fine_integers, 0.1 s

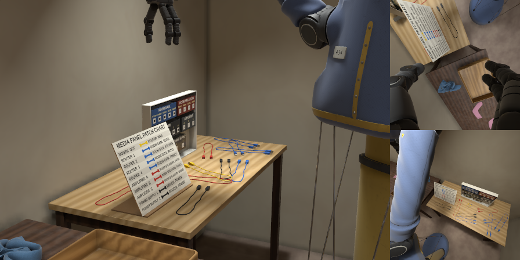R 661 -400 1492, -1 0 -100, -15 99 0, 124, tips 0 -75 177, 15 71 178, -15 71 178. Base. Camera 1360 1162 1573, -46 -86 -23, -88 47 0
66093,-39984,149201,2388,-31273,-27,12379,0,-7523,17691,1517,7106,17827,-1517,7106,17827,0,0,0

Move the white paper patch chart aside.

65535,-44109,144282,3592,-31186,-11,10817,0,-6877,17690,1517,5964,17827,-1517,5965,17827,-4,9,-3
